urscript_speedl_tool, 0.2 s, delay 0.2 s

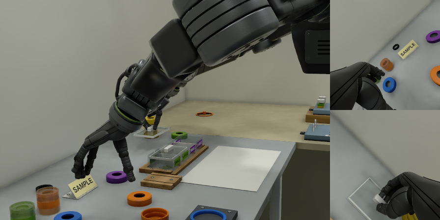R -49 312 1305, 0 100 0, -93 0 36, 7, tips 12 29 105, 20 50 105, 4 49 105, -8 35 48, -17 32 45. L -117 286 813, 0 100 0, 92 0 -39, 81, tips 13 10 103, 18 -89 104, 3 -90 105, -11 -90 102, -24 -88 86. Camera 385, -1 20 98, 100 3 0

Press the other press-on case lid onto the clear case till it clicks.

speedl(in_tool([0.015, -0.154, 0.002, -0.01, 0.00, -0.03]), a=5) # right
rq_move(255) # right
set_thumb([0.000, 0.000, 0.000]) # right
set_index([0.000, 0.000, 0.000]) # right
set_middle([0.000, 0.000, 0.000]) # right
set_ring([0.000, 0.000, 0.000]) # right
set_little([0.000, 0.000, 0.000]) # right
speedl(in_tool([0.000, 0.000, 0.000, 0.00, 0.00, 0.00]), a=5) # left
rq_move(0) # left
set_thumb([0.000, 0.000, 0.000]) # left
set_index([0.000, 0.000, 0.000]) # left
set_middle([0.000, 0.000, 0.000]) # left
set_ring([0.000, 0.000, 0.000]) # left
set_little([0.000, 0.000, 0.000]) # left
